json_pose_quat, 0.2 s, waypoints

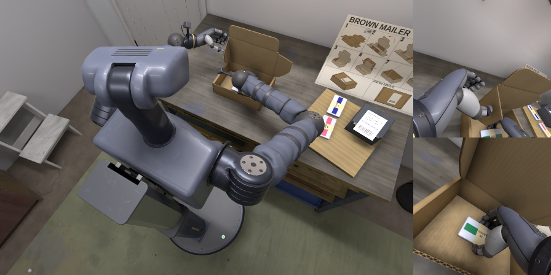R 561 9 817, 1 9 -100, 100 -2 1, 50, tips 15 10 124, 21 74 125, 4 74 124, -12 75 122, -28 90 109. L 627 135 981, 11 -92 -38, -99 -11 -2, 52, tips 16 -12 124, 21 -78 125, 4 -78 125, -12 -79 121, -27 -80 109. Base. Camera -80 -258 1722, 32 29 -90, 49 -86 -11
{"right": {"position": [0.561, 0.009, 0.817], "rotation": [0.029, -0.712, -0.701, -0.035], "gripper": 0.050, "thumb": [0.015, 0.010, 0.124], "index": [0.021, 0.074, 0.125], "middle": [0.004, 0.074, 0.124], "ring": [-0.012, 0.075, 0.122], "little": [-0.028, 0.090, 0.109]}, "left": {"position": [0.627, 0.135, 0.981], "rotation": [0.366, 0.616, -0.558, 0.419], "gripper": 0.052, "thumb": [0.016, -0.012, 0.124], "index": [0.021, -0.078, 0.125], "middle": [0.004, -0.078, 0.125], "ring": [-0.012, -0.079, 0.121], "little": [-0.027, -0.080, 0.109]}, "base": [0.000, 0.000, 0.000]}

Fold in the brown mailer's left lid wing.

{"right": {"position": [0.558, 0.009, 0.798], "rotation": [0.032, -0.711, -0.701, -0.030], "gripper": 0.035, "thumb": [0.016, 0.032, 0.121], "index": [0.021, 0.065, 0.123], "middle": [0.004, 0.068, 0.123], "ring": [-0.012, 0.073, 0.121], "little": [-0.027, 0.089, 0.109]}, "left": {"position": [0.630, 0.132, 0.982], "rotation": [0.402, 0.581, -0.591, 0.390], "gripper": 0.051, "thumb": [0.017, -0.013, 0.124], "little": [-0.027, -0.081, 0.109]}}
